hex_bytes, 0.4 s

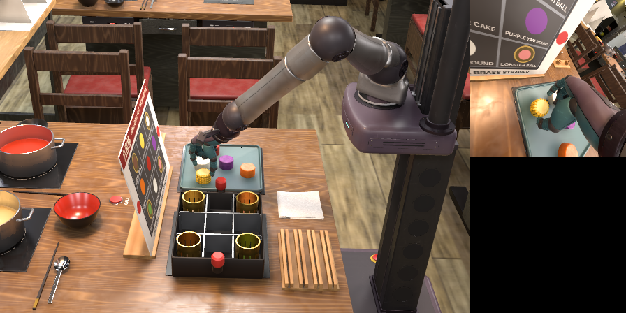R -61 1003 1521, 0 100 0, -70 0 71, 37, tips 15 11 124, 15 83 125, 7 44 74, -9 41 66, -21 39 59. Base. Camera 1060, 2 54 84, 100 -3 0

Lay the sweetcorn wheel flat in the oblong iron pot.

7FD80188B8008008009E5800800800800800800800800800800800800800800800800800800
